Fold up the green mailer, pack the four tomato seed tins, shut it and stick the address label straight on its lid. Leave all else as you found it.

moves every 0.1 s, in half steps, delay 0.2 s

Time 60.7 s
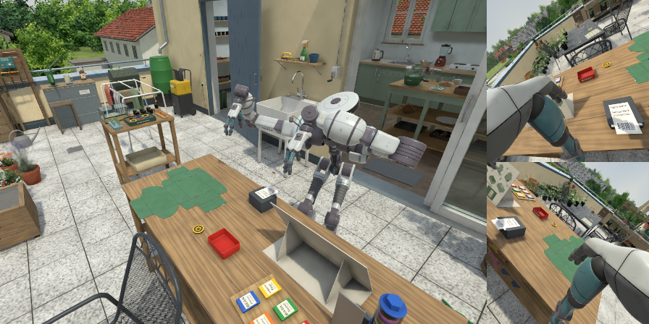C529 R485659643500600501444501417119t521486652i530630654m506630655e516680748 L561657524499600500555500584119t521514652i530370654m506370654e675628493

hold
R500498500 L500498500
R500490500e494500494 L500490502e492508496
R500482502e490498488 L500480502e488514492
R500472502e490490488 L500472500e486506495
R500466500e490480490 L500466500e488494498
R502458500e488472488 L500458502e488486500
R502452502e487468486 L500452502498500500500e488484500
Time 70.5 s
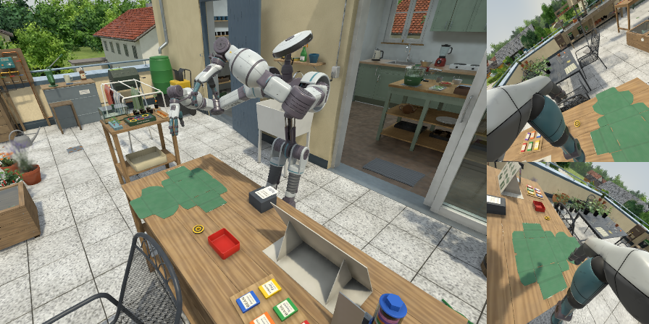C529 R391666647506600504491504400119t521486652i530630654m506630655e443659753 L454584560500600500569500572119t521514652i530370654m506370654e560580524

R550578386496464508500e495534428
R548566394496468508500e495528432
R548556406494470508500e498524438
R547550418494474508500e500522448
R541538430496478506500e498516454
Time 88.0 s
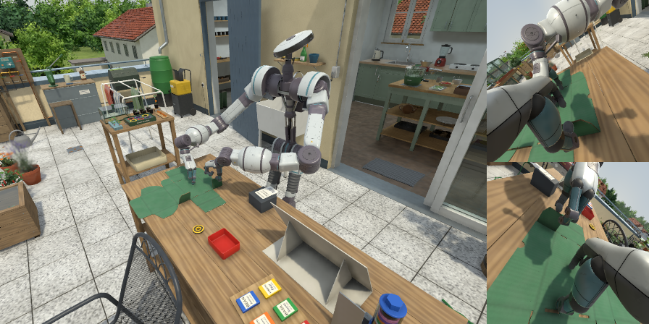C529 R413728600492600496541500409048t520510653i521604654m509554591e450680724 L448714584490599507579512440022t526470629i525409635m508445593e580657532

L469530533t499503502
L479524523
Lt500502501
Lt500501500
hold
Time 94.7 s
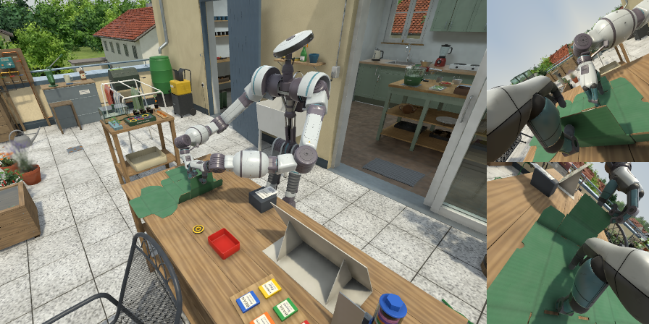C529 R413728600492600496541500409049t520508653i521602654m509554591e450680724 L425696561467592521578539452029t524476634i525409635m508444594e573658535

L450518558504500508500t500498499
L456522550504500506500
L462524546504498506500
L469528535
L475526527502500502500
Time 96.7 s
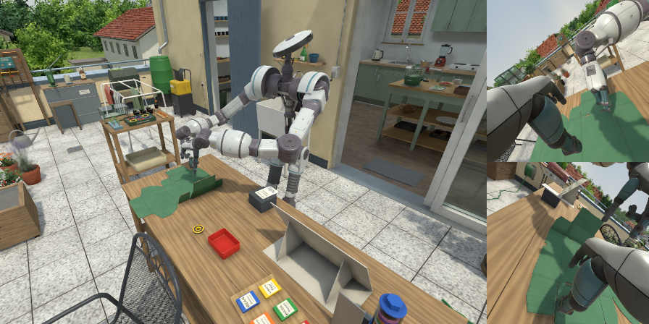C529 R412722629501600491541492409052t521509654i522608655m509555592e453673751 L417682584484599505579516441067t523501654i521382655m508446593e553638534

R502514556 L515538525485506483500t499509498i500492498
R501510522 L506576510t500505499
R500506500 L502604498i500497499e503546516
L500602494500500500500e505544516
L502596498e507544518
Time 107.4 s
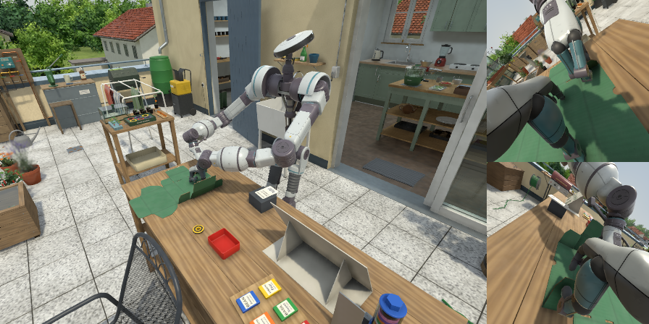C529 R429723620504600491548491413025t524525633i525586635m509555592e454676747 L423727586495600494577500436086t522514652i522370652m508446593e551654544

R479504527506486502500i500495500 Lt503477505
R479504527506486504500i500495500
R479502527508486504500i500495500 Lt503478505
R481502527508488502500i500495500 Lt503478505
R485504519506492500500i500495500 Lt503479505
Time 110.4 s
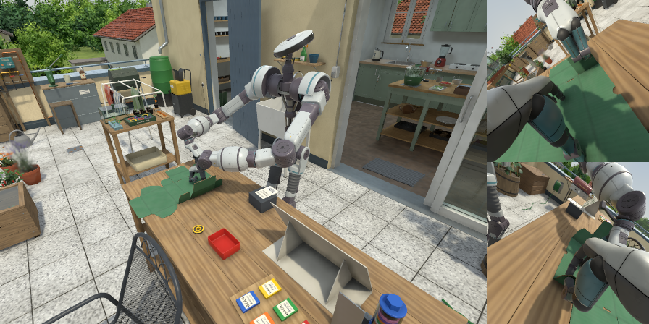C529 R422721631503600498562496422000t524546633i528565635m509555587e450670748 L423727586494600494577501436086t521515651i522371653m508446593e551654544

R449482466500506500500
R445490464m500500496 Li504517505
R443498464502506502500
R443508464504506502500
R445516464504506504500m500501498
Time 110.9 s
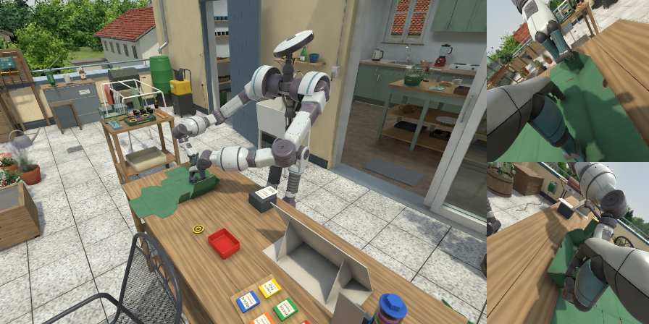C529 R414716624504600496559495420000t525546633i528564635m509555582e446670740 L423727586494600494577501437086t521515652i521371653m508446593e551654544

R451524468504506504500
R457528472504504504500
R461532477504502506500 Lt503480504
R467532481504502506500
R475526487 Lt503481504
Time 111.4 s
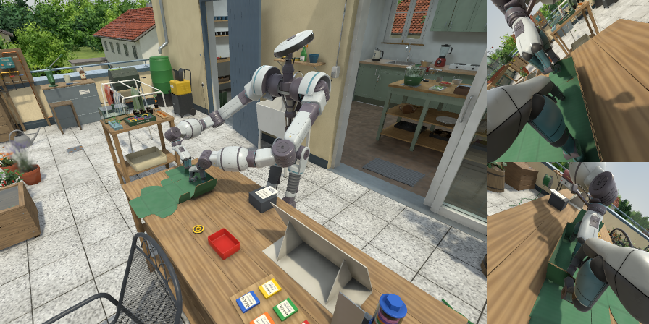C529 R402720616502600500555499417000t526545633i528564635m509556578e443671727 L423727586495600494578500437086t521514652i522371653m508446593e551654544

R484516495502500502500
Lt503482504
Lt503484504
R494506498500500500500 Lt503485504
hold
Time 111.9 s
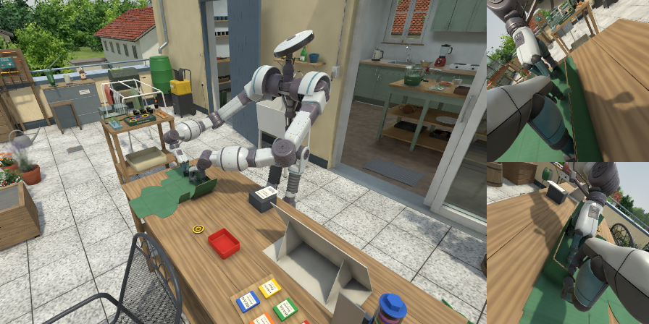C529 R400723614500600501554501416000t526545633i528564635m509556578e442671724 L423727586495600494577500437086t521515651i521371653m508446593e551654544

hold
hold
R494506498 Li504516504
hold
hold
hold
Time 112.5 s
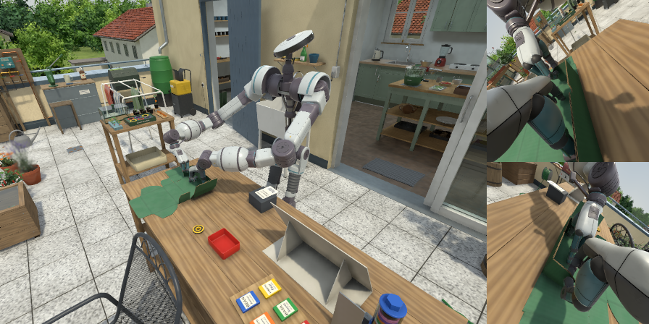C529 R400722614500600501554501416000t526545633i528564635m509556578e443671725 L423727586494600494577501437087t521516651i522372653m508446593e551654544

hold
R492508496t500509496i502492495 Lt503485504
R490510496t500501500i500499500
R488512498t500499500i499500500
Ri499500500 Lt502485504
Rt500499500i500501500
Rt500499500i500501500
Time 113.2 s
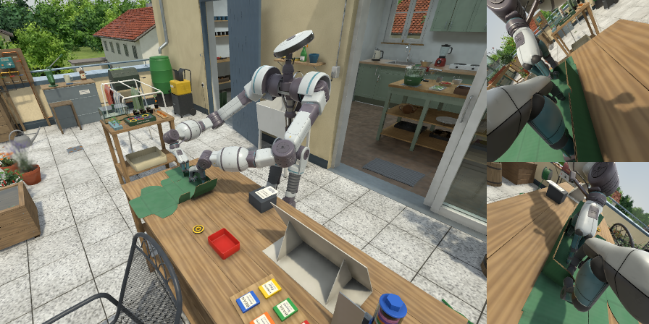C529 R399723614499600501554501416000t527544633i528565635m509556578e443671725 L423727586494600494577501437087t521516651i522372653m508446593e551654544

Rt499495500i499505500
Rt498491500i498512500m500499506
Rt498490500i498514500m500498509
Rt499490500i498513500m500498509
Rt499490500i498511500m500500507
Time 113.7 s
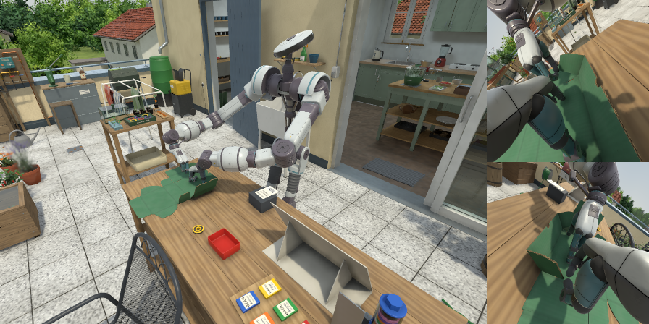C529 R399723614499600501554501416007t525537633i527574635m509555582e442671724 L423727586494600495578501437087t521516651i522372653m508446593e551654544

Rt499490503i499510500m500501505
Ri499508500
Rt500497501m500500502 Lt502486504
Rt501500498
Rt500501498
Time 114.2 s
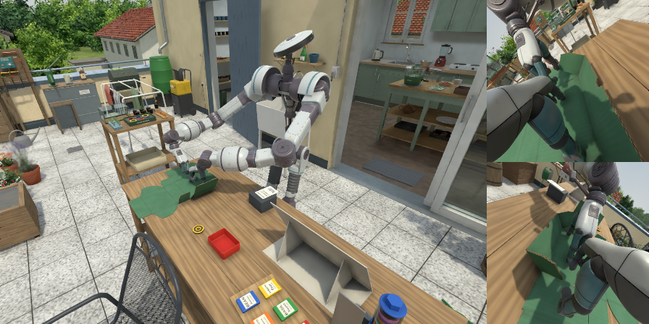C529 R399723614499600501554501416029t524523636i525591635m509555592e442671724 L423727586494600495578501437087t521516651i522372653m508446593e551654544

Rt500501499
R496504498
hold
R494502498
R494486498
R494450498
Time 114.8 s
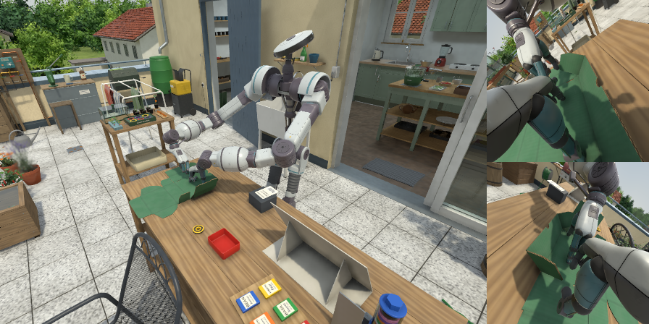C529 R399723614499600501554501416028t524524634i525592635m509554593e442671725 L423727586494600495578501437087t521517651i522372653m508446593e551654544

R482430505498504498500
R457436518494512496500
R435468533490518492500
R418500541486524491500
R414526545486524493500
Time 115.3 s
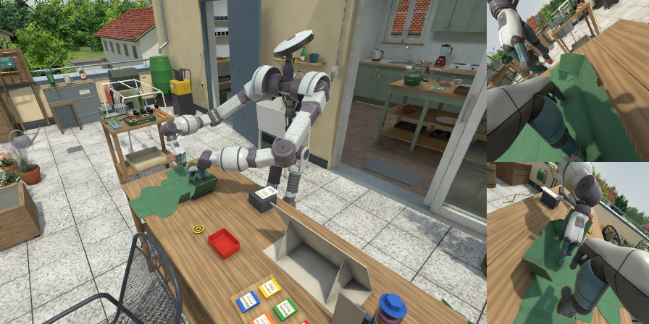C529 R394709617500600498549498413028t524524634i525592635m509554593e440667727 L423727586494600495578501437087t521516651i522372653m508446593e551654544

R418542545488522494500
R426552545492516496500
R434564545498510498500
R442574540
R453584534502502502500
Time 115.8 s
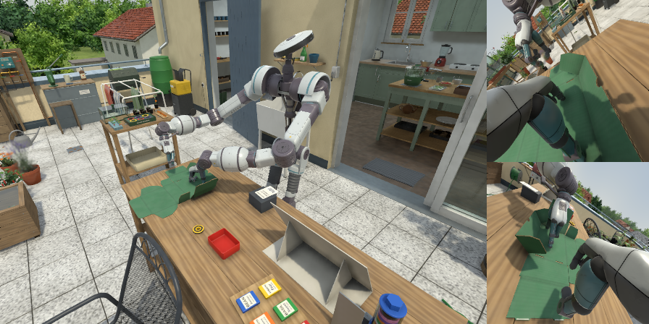C529 R373717630505599487532486406028t524524634i524592635m509554593e441668731 L423727586494600495578501437087t521517651i522372653m508446593e551654544

R467578523
R482560511
R492538500
R496524496
R498516496
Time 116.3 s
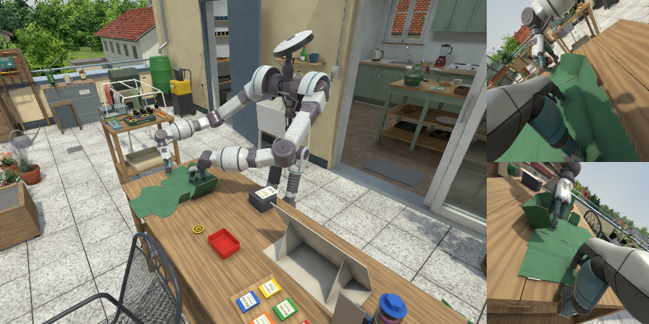C529 R367733635504599488532487406028t524524634i524592635m509554593e442670727 L423727586494600495578501437087t521517651i522372653m508446593e551654544

R500512492
R505512486t500501500
R509512480 Li503515504
R509512480 Lt502486503
R505510484
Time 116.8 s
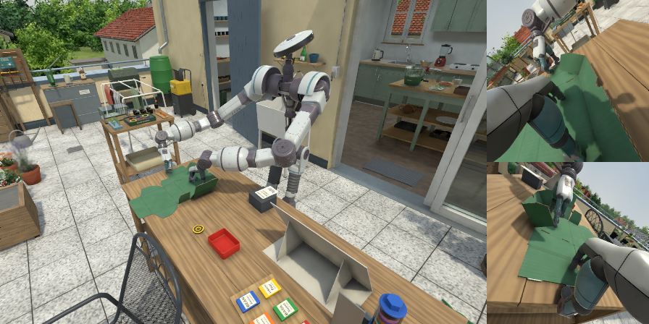C529 R369733633504599489532488406027t524525633i524592635m509554593e442671726 L423727586494600495578501437087t521516651i522372653m508446593e551654544

R504512488t501500500
R502512488 Lt503486504
hold
R502512490t502501499 Lt503487504
hold
Rt503502499
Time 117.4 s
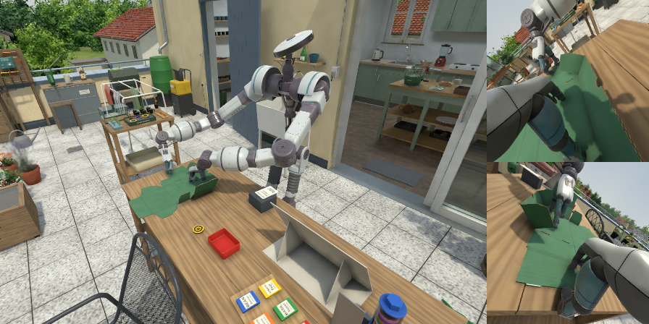C529 R369733632503599489532489406029t523523634i524592635m509554593e443671726 L423727587494600495577501437087t521517650i521373653m508446593e551654544

R500506490 Lt503487503i504515503
R500498488t503503499
R500488488t504503499
R501476486 Li504515504
R507468480t503504498 Lt502488503
R513462473500502498500
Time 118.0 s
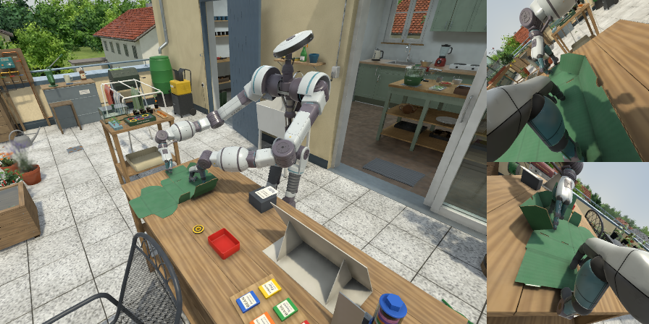C529 R369731632504599489532488406030t524523634i524592635m509554593e442671726 L423727586494600495577501437088t521517650i522372653m508446593e551654544

R521462465t503505497e496492510
R528466457
R511482476496500496500
R484504511490500494500t502504499 Lt502489503
R463530535486500493500
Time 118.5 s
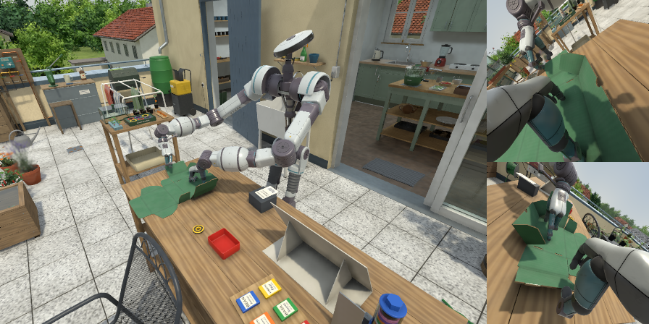C529 R373718627503599489531488406028t525525632i524592635m509554593e441668729 L423727586494600495577501437087t521517650i522372653m508446593e551654544

R460546542484500493500t499500501 Li504516504
R473560525486500495500t498498502 Lt502490502
R488566506490500496500t498497501
R502552488494500498500 L506552498t502490502
R509526478496500498500 Lt502491502
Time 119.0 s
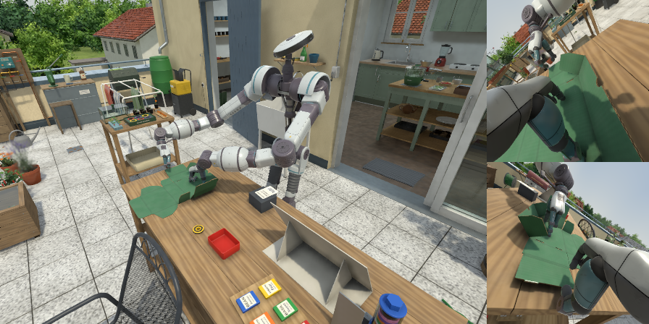C529 R367729634508597476531475408027t525526633i524592635m509554593e443671727 L423727586494600494577501437087t521516651i522372653m508446593e551654544

R515508471496500498500
R519502469496500498500
R517488473 Lt502492501
R509470482496500498500
R507448484 Lt502492501
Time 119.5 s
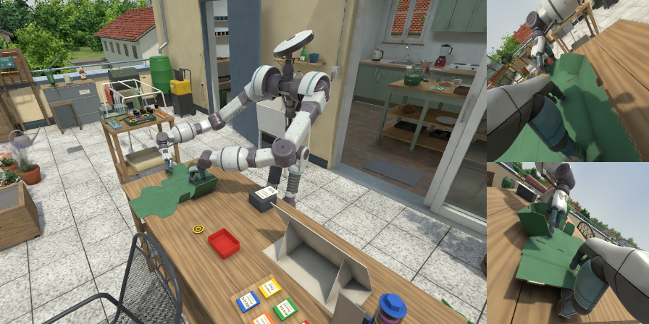C529 R372730628509596472530471409028t524525633i524592635m509554593e445674725 L423727586494600494578501437087t521516651i522371653m508446593e551654544

R511438480t500500501
R519430467500500498500
R526428457498500498500e492488510
R534432447496500496500
R540440440492500494500 Lt502492502
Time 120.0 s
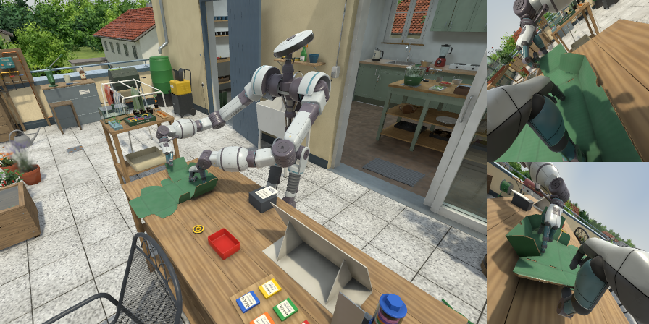C529 R377712621509595470530469410028t524524634i524592635m509554593e444672729 L423727586494600494577501437088t521517650i522371653m508446593e551654544

R547456434490500494500t500501499
R549466428490500496500
R551480426490500496500 Lt502491502
R551492424490500496500
R547506430490500494500
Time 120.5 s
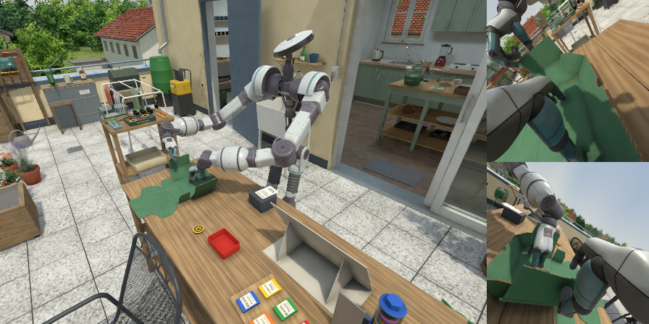C529 R391699604512592463529461412028t524525633i524592635m509554593e446675726 L423727586494600495577501437088t521518650i522372653m508446593e551654544

R542516436492500496500
R536524445492500496500
R532528449494500496500
R526532457496500498500 Li503516504
R519530465 Lt503491502
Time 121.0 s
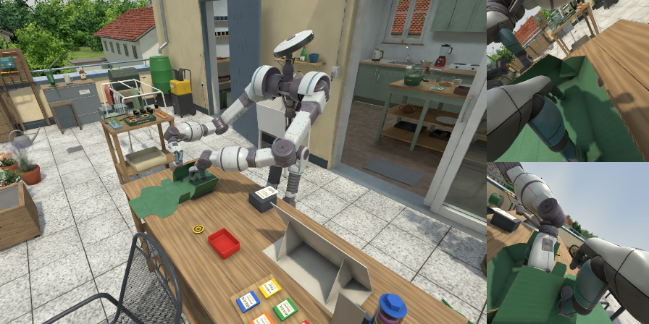C529 R403701588515589457528454415028t524525633i524592635m509554593e451682718 L423727586494600495577501437088t521517650i522372653m508446593e551654544

R509524480498500498500
R504516488
Rt501499501 Lt503492502
Rt502499502
hold
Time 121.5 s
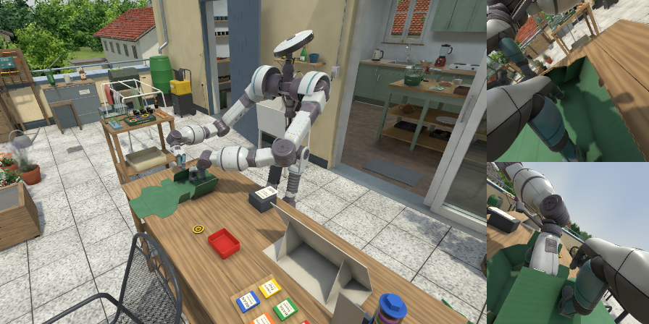C529 R406703585515588456528453416027t523526631i524592635m509554593e453684716 L423727586495600495578501437088t521517650i522371653m508446593e551654544

Rt502498503 Lt504492502
R498514490
R490486496t503498503
R482448503
R472418511t502499502 L504550498t505492502i504516504
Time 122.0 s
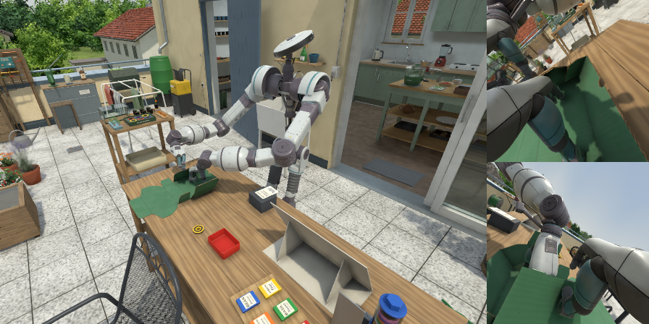C529 R406703585515588456528453416028t523525632i524592635m509554593e453684716 L423727586495600495578501437088t521517650i522371653m508446593e551654544

R465412517500502500500
R442454504500504500500
R414506489500506498500t499501499
R397546482502508498500
R395556486504508500500t499501498
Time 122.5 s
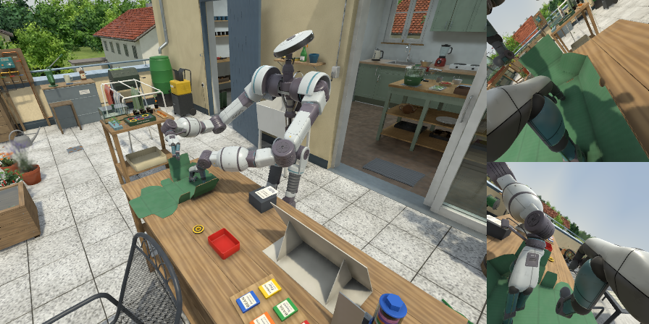C529 R395687586514588455526453416029t526523635i524592635m509554593e445677713 L423727586494600494577501436088t522517650i522372653m508446593e551654544

R406566502506506502500 L506552500
R417576519510504504500t499500499 L506552500
R427586535516504505500
R438590540520502505500e482476493
R448592546526502507500
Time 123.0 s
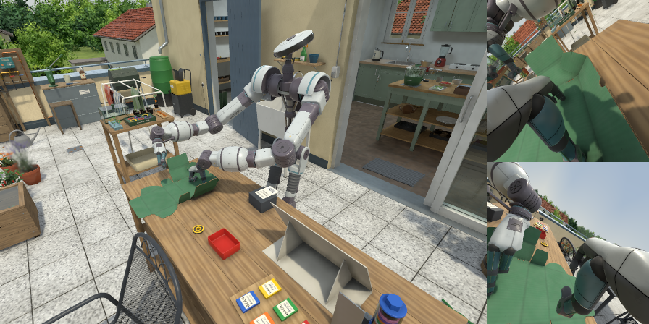C529 R373703589511591461523459412028t524525633i524592635m509554593e440671703 L423727586494600494577501436088t522517650i522372653m508446593e551654544

R456592548530502509500 Li503516504
R466594543532500509500
R475598537530500507500
R485580521520500505500
R490556506
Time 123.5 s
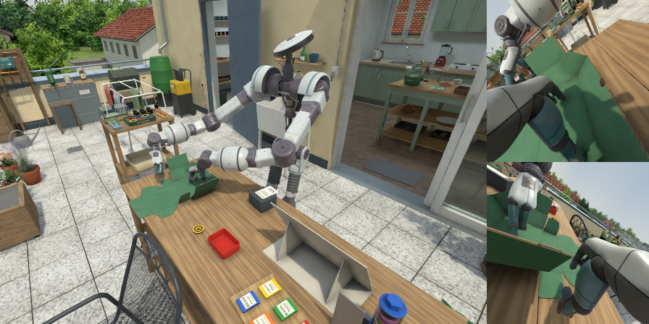C529 R364724601505598482525481405028t524525633i524592635m509554593e437667701 L423727586494600494577501436088t522517650i522372653m508446593e551654544

R494532500
R496522498502500500500
R500514494
R504510488
R507512484
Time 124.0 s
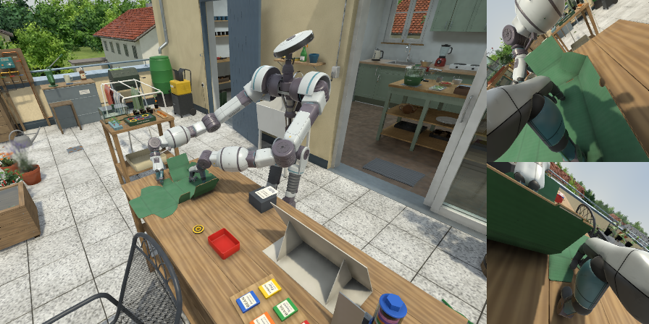C529 R362733603503599488525488404028t524524633i524592635m509554593e437667698 L423727586494600494577501436088t522517650i522372653m508446593e551654544

R507510482
R507510484
R503510486t501500501
Rt501501501
hold
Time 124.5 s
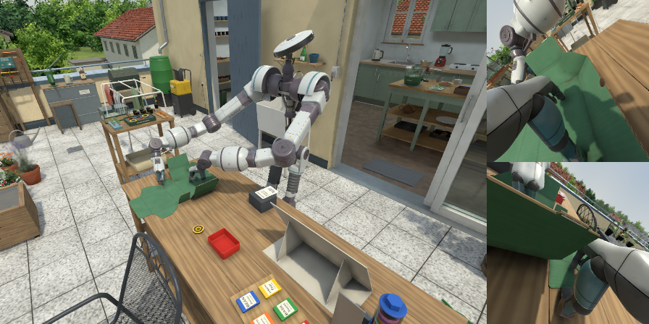C529 R365733600503599489525488404029t523524633i524592635m509554593e438668697 L423727586494600494577501436088t522517650i521372653m508446593e551654544

R500512492t502502500
hold
Li504516504
R498510492t503502499
R498504490
R496496488t503503499
R497484486
R503472484
R509466478t502504498 L506550498
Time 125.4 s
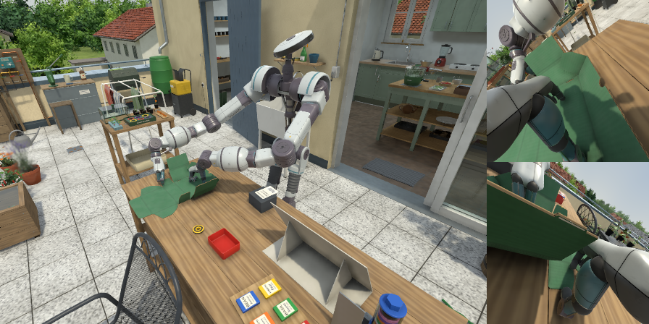C529 R365733600503599489525488404029t524523634i524592635m509554593e438667697 L423727586494600495577501436088t522517650i521372653m508446593e551654544

R515464471
R521468463t502504497
R524474459t502504498
R528484455e502504498
R528494453t501502500e504506496 L504552498
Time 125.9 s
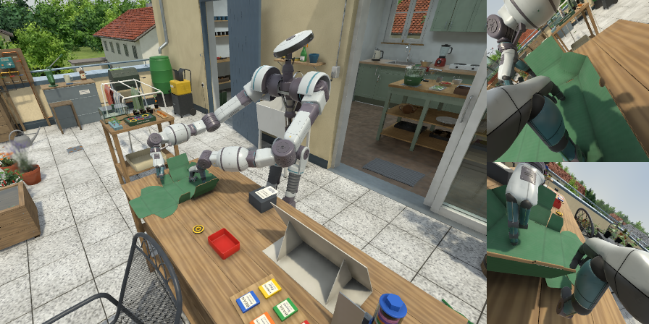C529 R368721596503599489525488404028t525525632i524592635m509554593e437666699 L423727586494600494577501436088t522517650i521372653m508446593e551654544

R528504451t500501501
R528514451t499499502 Li504516504
R526524453t498498503
R524532459t498497504
R519538465t497495505
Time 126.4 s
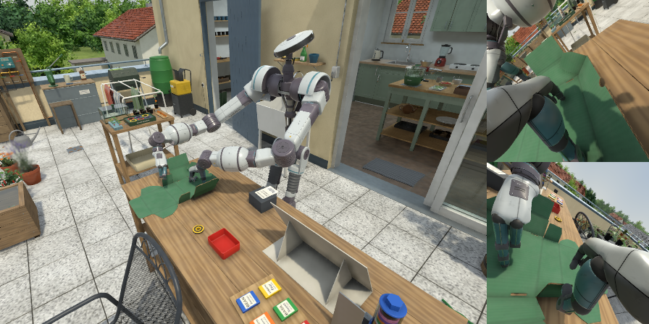C529 R376717585503599489525488404024t526529630i524592635m509554593e438667696 L423727586494600494577501436088t522517650i521372653m508446593e551654544

R513528471 L506552498
R505516482t499498501 Li504516504
L506550498
hold
Rt500499499
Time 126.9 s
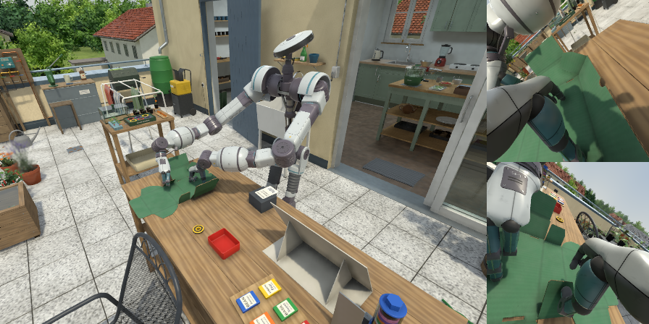C529 R381722578503599488525488404028t524524635i524592635m509554593e440670692 L423727586494600494577501436088t522517650i522372653m508446593e551654544

Rt500500499 L506550500
R496510498
R498512498
Rt501501499
hold
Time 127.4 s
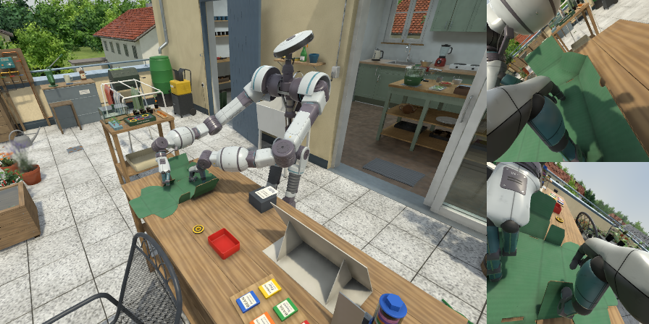C529 R381722578503599488525488404029t523524634i524592635m509554593e441670693 L423727586494600494577501436088t522517650i522372653m508446593e551654544

hold
R488508508502498506500t500499500i500499500
R481506517502494512500t500499501i501495500
R475506523503492514500
R475506523503492514500i501495500
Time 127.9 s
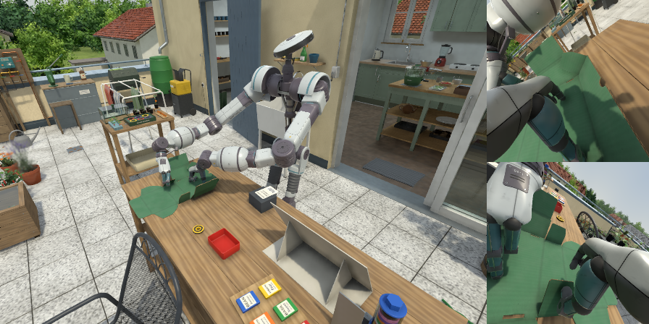C529 R380722580499599489527490404028t524524633i525590635m509554593e440670694 L423727586494600495577501436088t522517650i522372653m508446593e551654544

R477508521503492514500i500495500
R477506521503492514500i500495500 Li503516504
R477506521503490514500i500495500
R477506521503490516500i501495500
R477506521503492516500i501495500
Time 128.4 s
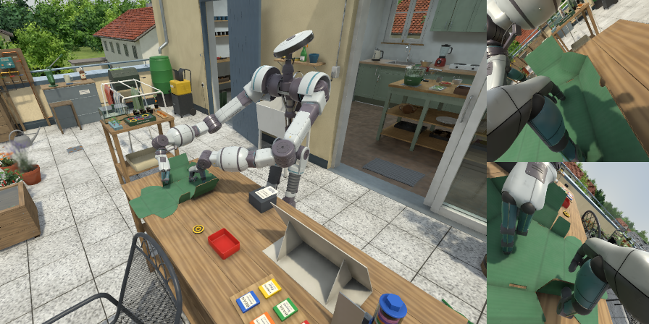C529 R374722586486599490536495407024t524523634i526582635m509554593e439669699 L423727586494600495577501436088t522517650i522372653m508446593e551654544

R477506521503494514500i501495500
R482508513502496508500i500495500
Ri500495500
Ri500495500
Ri501495500
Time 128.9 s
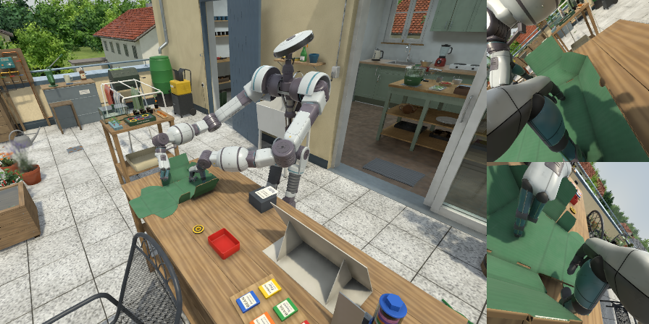C529 R370722590477597490541500409021t524523634i527575635m509554593e438668703 L423727586494600494577501436088t522517650i522372653m508446593e551654544

R496506498i501495500
Ri501495500
Rt500502499i500499499
Rt501508498i501495497m500500498
Rt500502499i500498500m499500500
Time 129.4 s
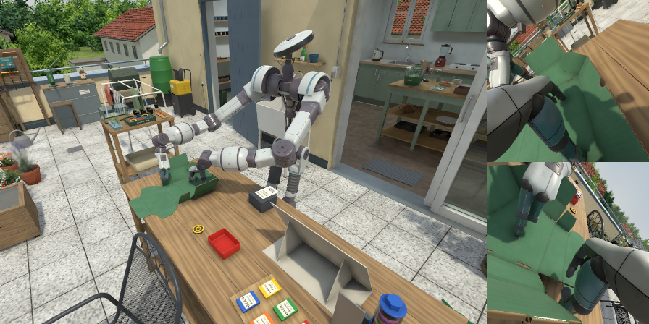C529 R370721590477597490541500409016t524524634i528567635m509554593e438668703 L423727586494600495577501436088t522517650i522372653m508446593e551654544

Rt500503500
Rt499505501
Rt500505501i500500501m500500501
Rt500505500
Rt500506499
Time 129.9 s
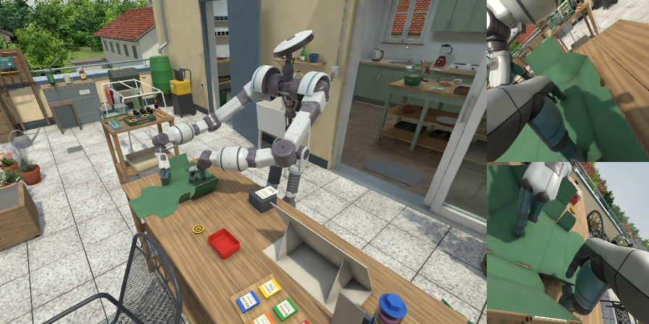C529 R370722590477597490541500409007t524532634i528565635m508554592e438668703 L423727586494600495577501436088t522517650i522372653m508446593e551654544

hold
Rt500506500
Rt500507500
Rt500507500
Rt500506500
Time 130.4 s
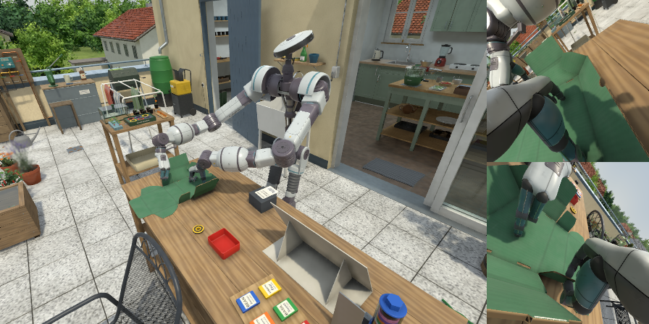C529 R370722590477597490541500409000t524540633i528565636m508554593e438668703 L423727586494600495577501436088t522517650i522372653m508446593e551654544

Rt501505498i501494497m500500499
R496508498t501511494i502488492m500500496
R500502500504498502500t502517491i503482488
R508496504508498504500t502516491i502483488m500500496
R516490509510498504500t502517491i501482488m500500496
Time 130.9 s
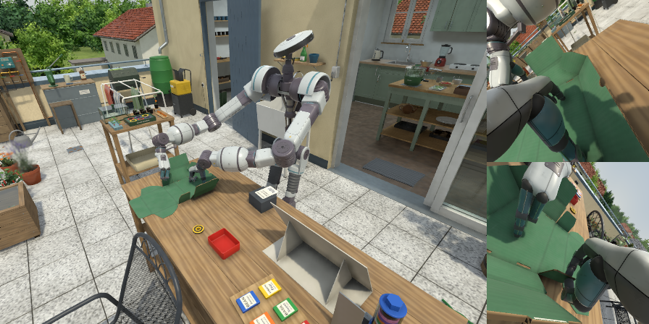C529 R370721590477597490541500409000t524544633i530564635m508554590e438668703 L423727586494600495577501436088t522517650i522372653m508446593e551654544

R521484513512500504500m500500496
R529484519512502504500i503482488m501500496
R535484523510504504500m501500496
R539488526508506502500 Li501516504
R541496528504508498500m500500496
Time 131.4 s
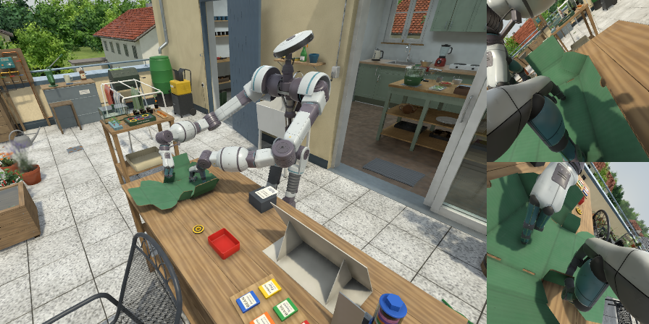C529 R378717594472596498541510409000t524545633i528565636m509554583e438667710 L423727587494600495577501436088t522517650i524372653m508446593e551654544

R539504530500508496500
R537512531496506494500 Li500516504
R535520529494504494500t504516491m500501499e516508557
R533526529490502492500
R527530525490498492500 Li500516503
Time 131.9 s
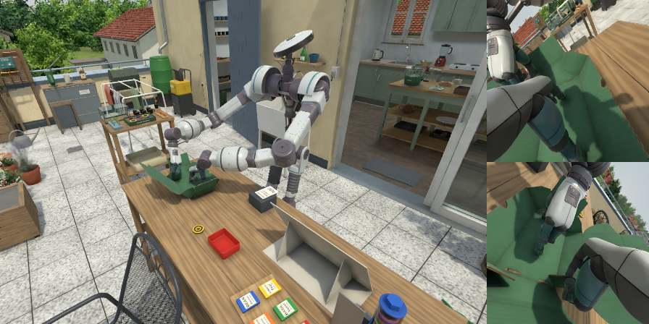C529 R389716601474596497536507407000t523546633i528564636m509555579e441670723 L423727587494600495576501435088t521517650i523372653m508446593e551654544

R521532521490496494500
R513532516492494494500 Li500516503
R508528512494496494500 Lt505492502
R502522506498498496500 Li500516504
hold
